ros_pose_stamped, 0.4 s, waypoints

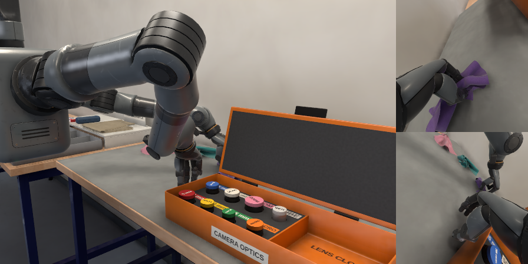R 425 -208 44, 0 0 -100, 87 50 0, 49, tips 17 14 124, 27 79 125, 6 79 125, -13 40 67. L 678 -154 16, 1 -2 -100, -51 86 -2, 2, tips 18 -35 122, 24 -53 124, 6 -54 124, -13 -41 59. Camera -159 -885 397, 67 71 -21, 73 -68 0
right_pose: {position: {x: 0.4249, y: -0.2078, z: 0.0441}, orientation: {x: -0.502, y: -0.865, z: 0.001, w: 0.001}}
right_gripper: {position: 0.0487}
right_thumb: {thumb_x: 0.0167, thumb_y: 0.0140, thumb_z: 0.1237}
right_index: {index_x: 0.0265, index_y: 0.0794, index_z: 0.1248}
right_middle: {middle_x: 0.0056, middle_y: 0.0789, middle_z: 0.1248}
right_ring: {ring_x: -0.0131, ring_y: 0.0403, ring_z: 0.0667}
left_pose: {position: {x: 0.6780, y: -0.1536, z: 0.0160}, orientation: {x: -0.265, y: 0.964, z: -0.011, w: 0.002}}
left_gripper: {position: 0.0018}
left_thumb: {thumb_x: 0.0176, thumb_y: -0.0353, thumb_z: 0.1219}
left_index: {index_x: 0.0241, index_y: -0.0533, index_z: 0.1236}
left_middle: {middle_x: 0.0056, middle_y: -0.0540, middle_z: 0.1238}
left_ring: {ring_x: -0.0134, ring_y: -0.0414, ring_z: 0.0586}

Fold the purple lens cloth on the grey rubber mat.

right_pose: {position: {x: 0.4255, y: -0.2079, z: 0.0448}, orientation: {x: -0.503, y: -0.864, z: 0.003, w: 0.004}}
right_gripper: {position: 0.0486}
right_thumb: {thumb_x: 0.0164, thumb_y: 0.0134, thumb_z: 0.1235}
right_index: {index_x: 0.0267, index_y: 0.0800, index_z: 0.1247}
right_ring: {ring_x: -0.0133, ring_y: 0.0401, ring_z: 0.0659}
left_pose: {position: {x: 0.6781, y: -0.1531, z: 0.0152}, orientation: {x: -0.259, y: 0.966, z: -0.011, w: 0.002}}
left_gripper: {position: 0.0000}
left_thumb: {thumb_x: 0.0202, thumb_y: -0.0626, thumb_z: 0.1100}
left_index: {index_x: 0.0230, index_y: -0.0379, index_z: 0.1169}
left_middle: {middle_x: 0.0056, middle_y: -0.0399, middle_z: 0.1158}
left_ring: {ring_x: -0.0133, ring_y: -0.0413, ring_z: 0.0591}
